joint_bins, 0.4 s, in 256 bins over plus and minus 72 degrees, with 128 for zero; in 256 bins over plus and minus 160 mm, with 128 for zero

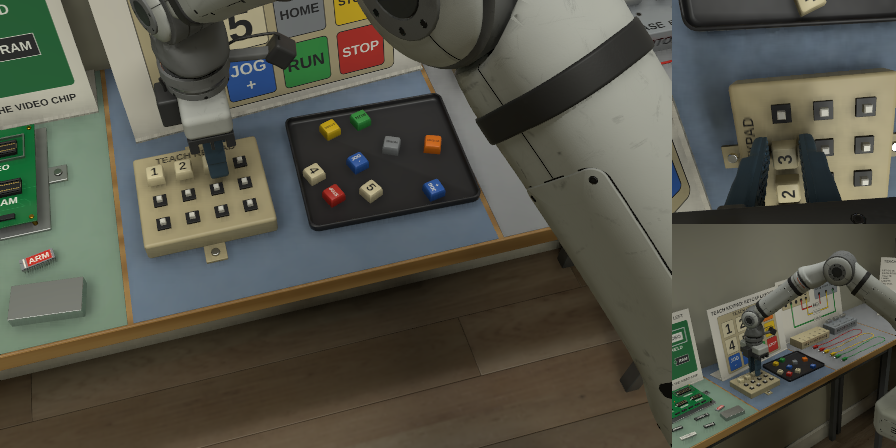R joints -22 49 80 0 50 117, 651 242 44, 1 0 -100, -100 8 -1, 23. Torso joints 432. Camera 89 281 685, 55 -17 -82, -33 -94 -2

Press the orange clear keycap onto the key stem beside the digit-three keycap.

128 126 128 128 130 128 53 128
